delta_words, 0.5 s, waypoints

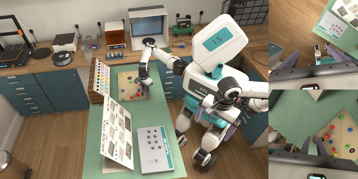R 14 1026 958, 5 100 3, -67 1 74, 28. L 295 727 443, 0 100 0, -70 0 72, 128. Base. Camera 1951, -5 72 70, 100 7 0

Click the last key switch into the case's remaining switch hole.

R right 2 down 10 away 196 tipaway 1 cw 30 tipright 2 L tipaway 0 B500500500
